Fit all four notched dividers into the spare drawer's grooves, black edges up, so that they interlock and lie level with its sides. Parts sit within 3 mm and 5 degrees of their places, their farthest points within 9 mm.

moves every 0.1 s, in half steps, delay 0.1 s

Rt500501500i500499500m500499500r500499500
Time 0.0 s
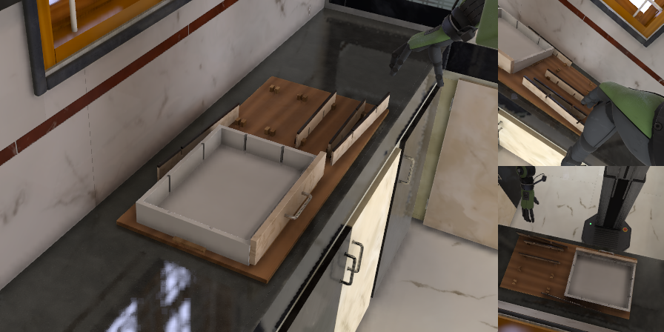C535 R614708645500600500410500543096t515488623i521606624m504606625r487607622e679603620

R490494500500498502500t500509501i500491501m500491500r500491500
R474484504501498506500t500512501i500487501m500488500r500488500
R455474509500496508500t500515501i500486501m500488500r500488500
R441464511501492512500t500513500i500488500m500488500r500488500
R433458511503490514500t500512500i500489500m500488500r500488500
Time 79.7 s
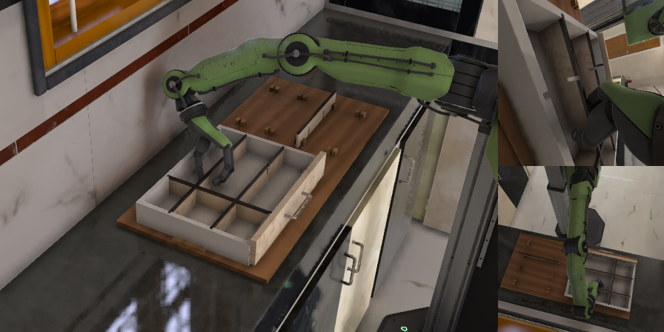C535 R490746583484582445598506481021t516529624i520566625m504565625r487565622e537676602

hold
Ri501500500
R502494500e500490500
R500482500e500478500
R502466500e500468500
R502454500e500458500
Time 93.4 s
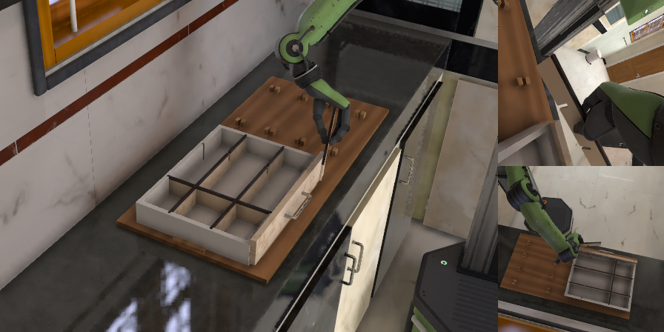C535 R557724595496590458600505502000t516540624i522556625m504553625r488550622e583635639

hold
hold
hold
R493496496500508502500
R484492494499518502500
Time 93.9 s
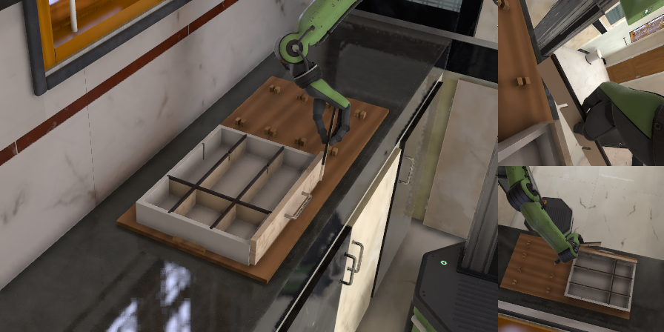C535 R556724595496590458600505502000t516540624i522556625m504553625r488550622e583635639

R477490489499528502500
R472488486499536502500
R469488485499538502500
R470492487499538502500
R470492489498538500500
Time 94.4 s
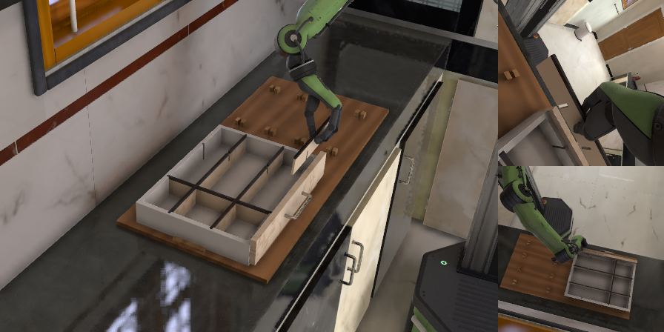C535 R548722592481590460596508472000t516540624i522556625m504553625r488550622e583635645

R470492489500538500500
R471494491500538498500
R473496490500538498500
R471498493500536498500
R471498493500536498500
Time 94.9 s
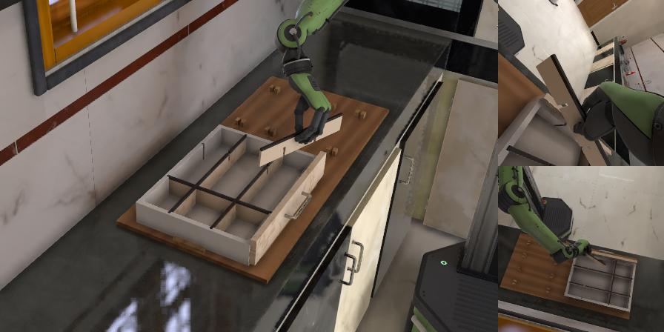C535 R540720590469590469579506439000t516540624i522556625m504553625r488550622e583635650

R472500495500538498500
R472500495500538498500
R470502497500538498500
R471502499501538496500
R471504501501538496500
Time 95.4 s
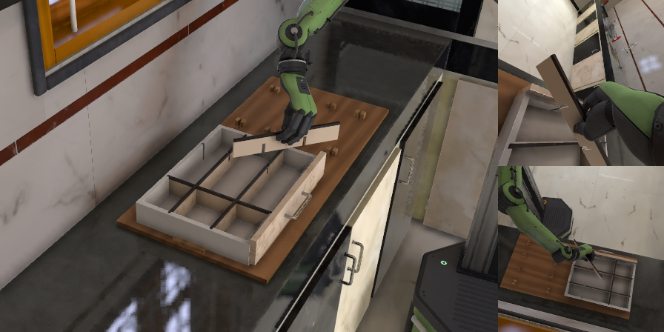C535 R532721589463591482553504415000t516540624i522556625m504553625r488550622e584636652

R471506501500538498500
R472506503500536500500
R472506505500536500500
R472508505500538500500
R473510507500538500500
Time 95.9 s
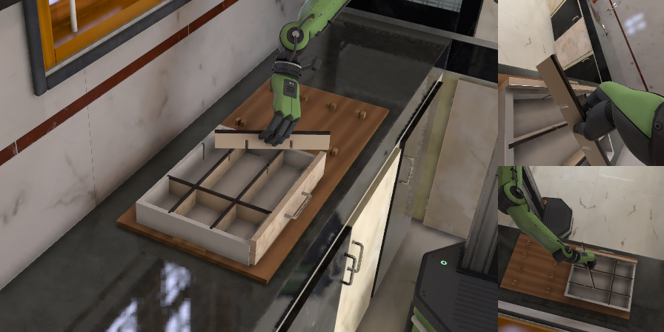C535 R523722591461592495520503402000t516540624i522556625m504553625r488550622e584636651

R471510507500538502500
R471510507499536504500
R473510509499534504500
R477508508499530504500
R483506506499522504500
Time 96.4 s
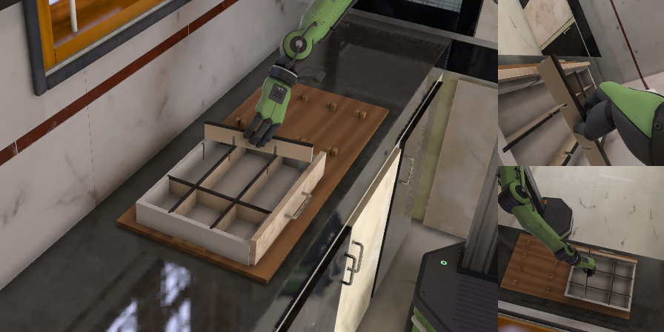C535 R516725594460591508485503401000t516540624i522556625m504553625r488550622e583636647

R491506504499514502500
R497502503500506502500
R498500500
hold
hold
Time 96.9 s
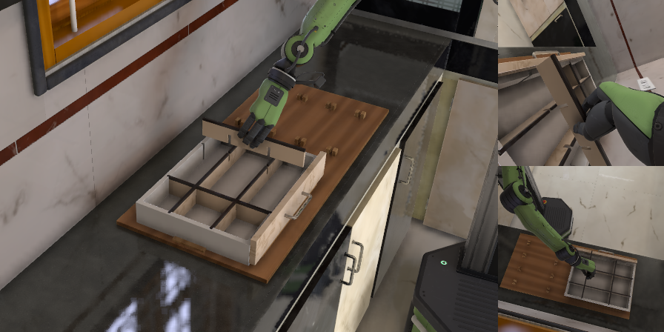C535 R514726595459590512477502403000t516540624i522556625m504553625r488550622e583636645

hold
R502508500e500508500
R502520500e500520500
R500526500e500526500
R498518500e500520500
hold
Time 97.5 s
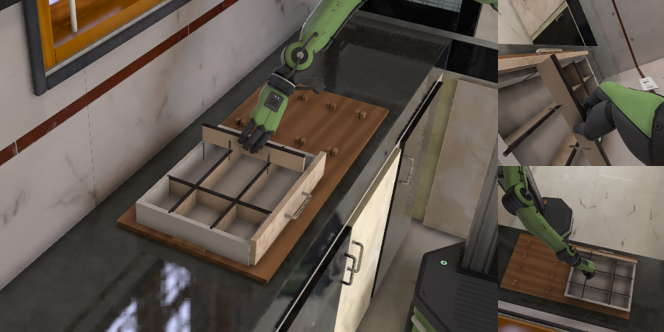C535 R514731595459590512477502403000t516540624i522556625m504553625r488550622e583639645

hold
R502496500
hold
hold
R500500502500502500500
R499500504
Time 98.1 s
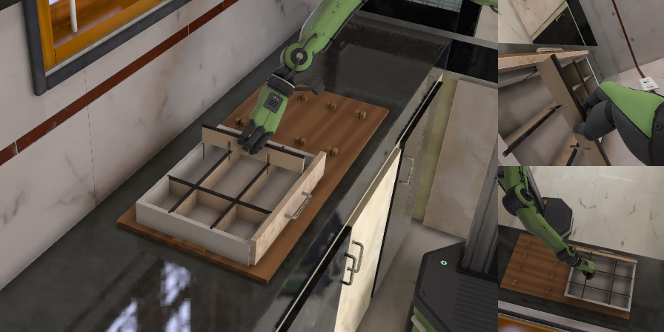C535 R513731595459591512477502403000t516540624i522556625m504553625r488550622e583640645

R500500502500502500500
R500500500
hold
hold
R500504500e500506502
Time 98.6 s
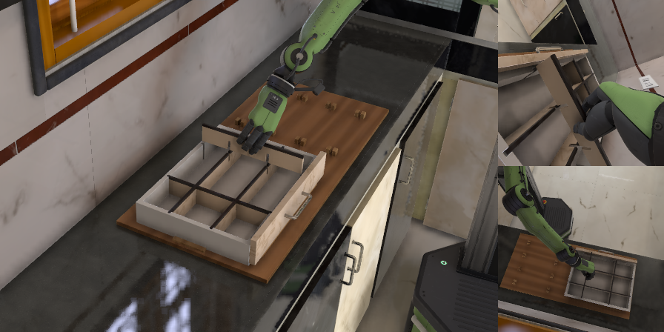C535 R513731595459591512475502403000t516540624i522556625m504553625r488550622e583640645

R500514500e500516502
R500522500e500524502
R500520500e500522502
Re500512502
R502502500
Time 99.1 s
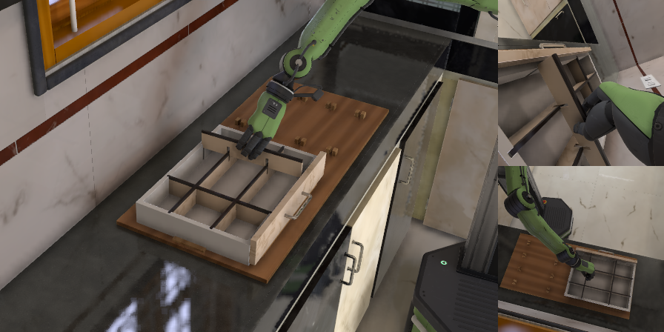C535 R513735595459591512475502403000t516540624i522556625m504553625r488550622e583644645

hold
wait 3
R502502500
R502504500
hold
R502506500
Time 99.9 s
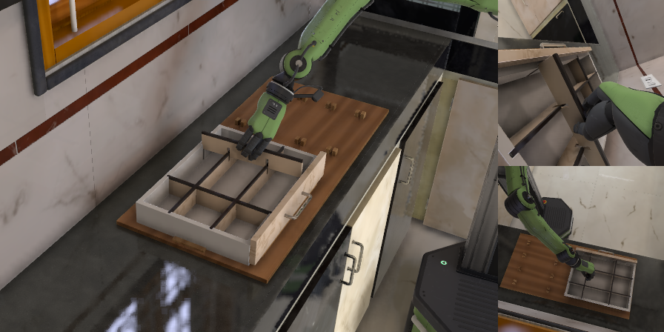C535 R513735595459591512475502403000t516540624i522556625m504553625r488550622e583645645

R500506500
R500506500500500500500
R500506500e500508502
R502508500e500510502
R502510500e500510502
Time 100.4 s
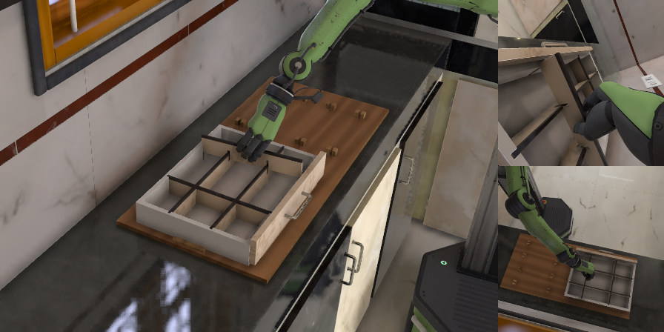C535 R513737595460591512475502403000t516540624i522556625m504553625r488550622e583646645

R502510500e500510500
R502512500e500512500
R502512500e500512500
R500512500e500512500
R500512500e500512500
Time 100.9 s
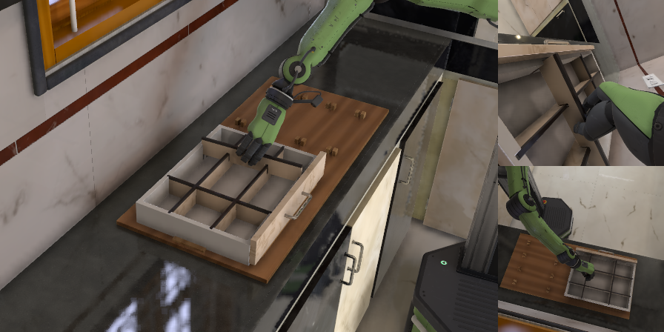C535 R513739595459591512475501403000t516540624i522556625m504553625r488550622e583649646

R502514500e500512500
R502512500e500510502
R502512500e500510502
R502512500e500512502
R502512500e500512502
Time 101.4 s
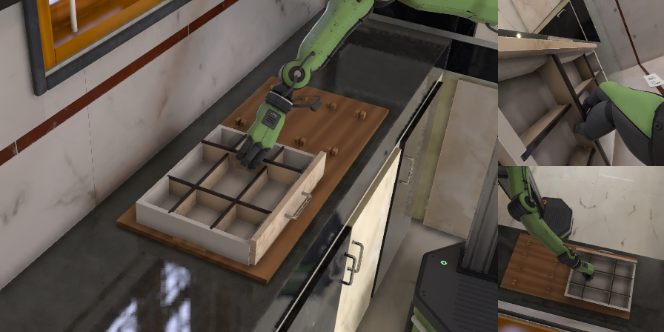C535 R513742595459591512475502403000t516540624i522556625m504553625r488550622e583651645

R502512500e500510502
R502512500e500510500
R502510500e500512500
R502510500e500510502
R502510500e500510502
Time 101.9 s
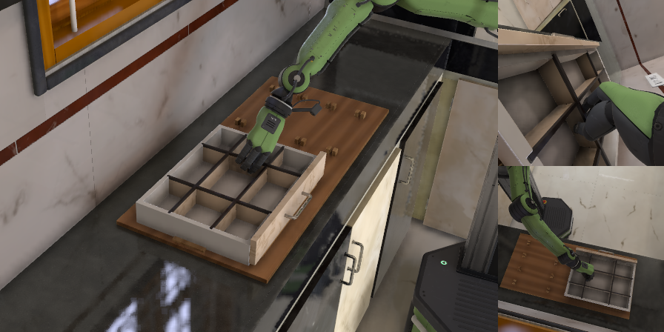C535 R513745595459591512475502403000t516540624i522556625m504553625r488550622e583654645

R502510500e500510502
R500512500e500510502
R500514500e500508502
R498502499500500500500e500498500
hold
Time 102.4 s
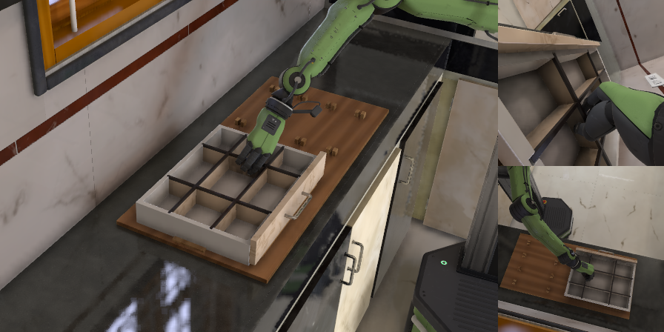C535 R513745595459590512475501403000t516540624i522555625m504552624r488549621e583656645

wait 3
Rt504528486i498483492m501493496r501497499
Rt501511496i499493498m500497499r500499500
Rt500499500i500501500m500501500r500501500
Rt499498500i500502500m499502500r500502500
R498504500t500498500i500504500m500504500r500504500
Rt500497500i500505500m500505500r500505500
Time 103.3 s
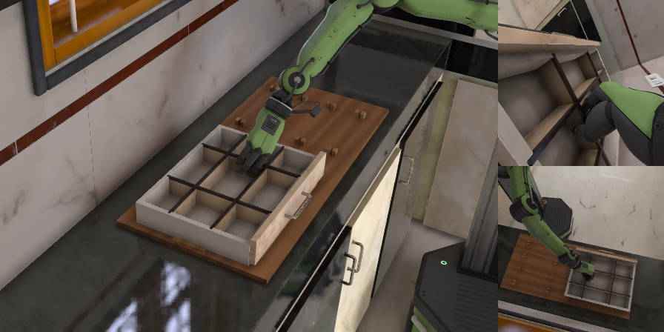C535 R513745595459590512475501403003t516536624i522556625m504553624r488550621e583655645

Rt500489500i500511500m500512501r500513500
Rt499482500i500513500m500514501r500516500
Rt499488500i499510500m500513501r500512500
Rr500510500
hold
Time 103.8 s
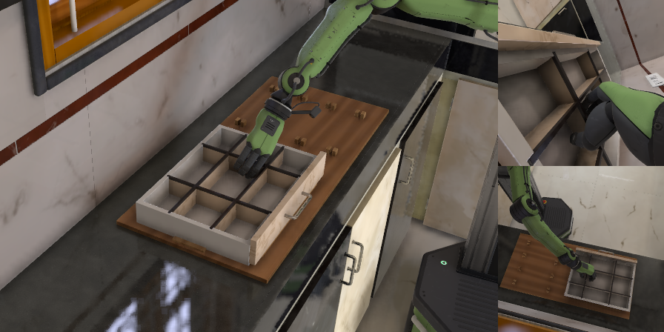C535 R513746595459590512475501403033t515521624i522570625m504569625r488567621e583656645

Rt500501500
Rt500501500
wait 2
R500498500
R500486500e500486500
R502470500e500470498
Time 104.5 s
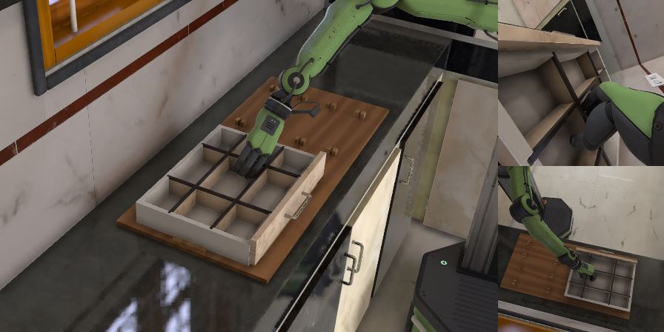C535 R513745595459590512475501403035t515521624i521572625m504572626r488572621e583655645

R502454500e500458500
R502446501e501456504
R502446501e501456504
R502450501e500456502
R504450501e500456500
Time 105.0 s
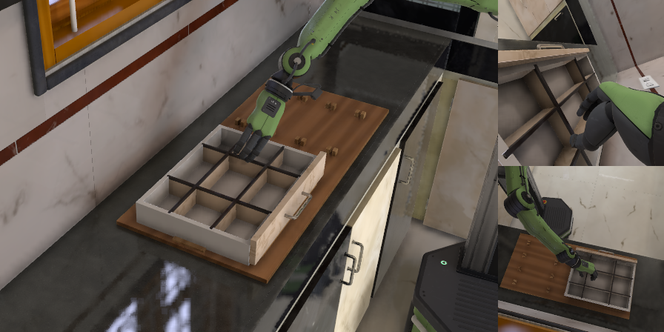C535 R512732595459591511476500403035t515521624i521572625m504572626r488572621e583645646

R504452501e500456500
R504460501e499458496
R504476501e500468494
hold
hold
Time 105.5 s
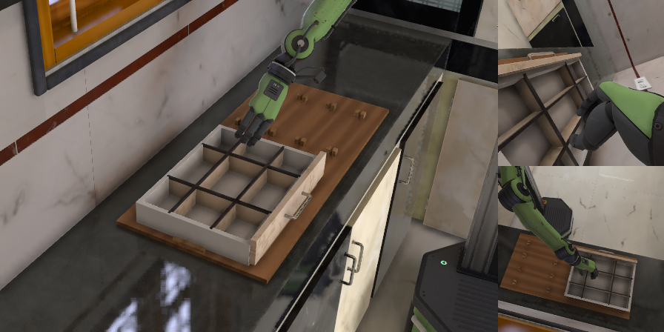C535 R513723595459590512475501403035t515521624i521572625m504572626r488572621e583633646

hold
hold
hold
hold
hold
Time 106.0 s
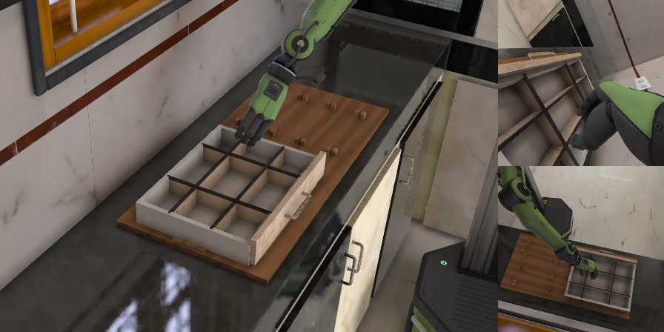C535 R513723595459590512475501403035t515521624i521572625m504572626r488572621e583633645

hold
hold
hold
hold
hold
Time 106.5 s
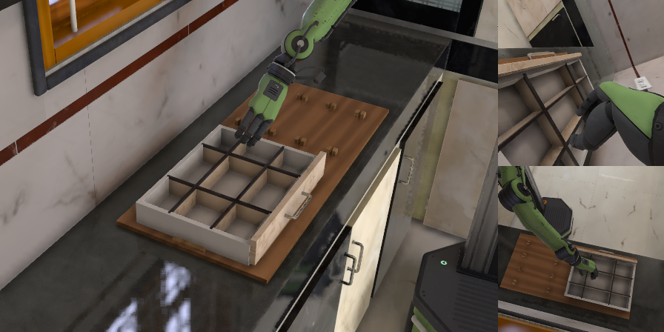C535 R513723595459590512475501403035t515521624i521572625m504572626r488572621e583633645

done
